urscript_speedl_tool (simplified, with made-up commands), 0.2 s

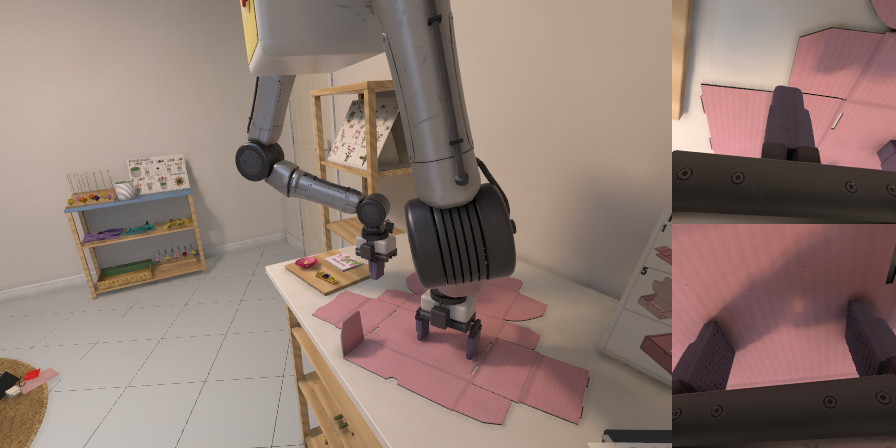R 198 478 636, 0 100 0, 78 0 -63, 94. L 80 428 864, 1 100 -1, 78 -1 -63, 0. Base. Camera 1293, -2 31 95, 100 7 0

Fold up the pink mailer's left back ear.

right: speedl(in_tool([0.000, 0.000, 0.000, 0.00, 0.00, 0.00]), a=5)
right: rq_move(0)
left: speedl(in_tool([0.051, -0.033, 0.086, 0.05, -0.04, 0.00]), a=5)
left: rq_move(255)
set_base([0.000, 0.000, 0.00])
